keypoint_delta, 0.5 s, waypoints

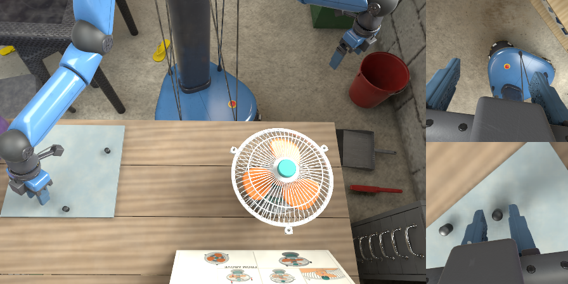R -476 880 198, -17 94 -30, -88 0 48, 32. L 439 816 637, 0 100 0, -82 0 -57, 94. Base. Camera 918, 1 92 38, 100 -2 0

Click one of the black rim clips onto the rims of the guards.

R500511500473499516528499485 L500500500 B500500500
